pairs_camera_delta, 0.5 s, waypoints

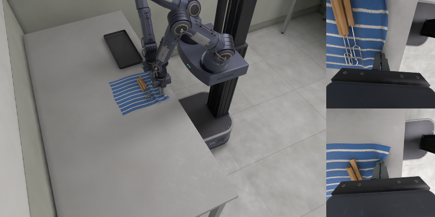R -70 -209 1663, 1 62 79, 92 -31 23, 2. L -11 -102 1579, 2 62 79, 92 -31 22, 2. Base. Camera 1195, -2 -61 -79

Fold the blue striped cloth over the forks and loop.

R: position x=-14 y=-11 z=-22 rotation rx=+1.0 ry=+2.5 rz=-1.9 grip=-2 | L: position x=-14 y=-9 z=-21 rotation rx=+1.1 ry=+1.9 rz=-1.6 grip=+2 | base forward=+0 left=+0 turn_left=+0.0
